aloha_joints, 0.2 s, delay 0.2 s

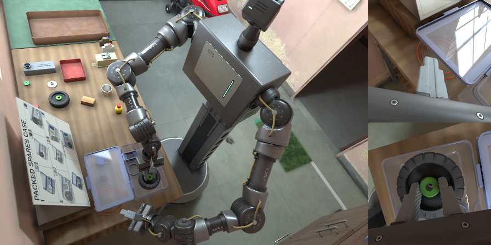R joints 67 -2 -97 84 -58 -23 -91, 440 121 124, 8 36 -93, 98 -22 0, 28. L joints 38 38 -51 75 -41 5 -143, 611 201 124, 41 -71 -57, -87 -49 0, 0. Torso joints 873. Base. Camera 761 367 1169, -49 -32 -81, -78 57 26
[0.664, 0.668, -0.887, 1.313, -0.715, 0.084, -2.494, 0.00, 1.168, -0.037, -1.693, 1.463, -1.005, -0.410, -1.589, 0.25, 0.873, 0.000, 0.000, 0.000]

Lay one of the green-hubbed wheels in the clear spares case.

[0.664, 0.668, -0.887, 1.313, -0.715, 0.085, -2.494, 0.00, 1.099, -0.048, -1.746, 1.361, -0.901, -0.410, -1.697, 0.00, 0.873, 0.000, 0.000, 0.000]
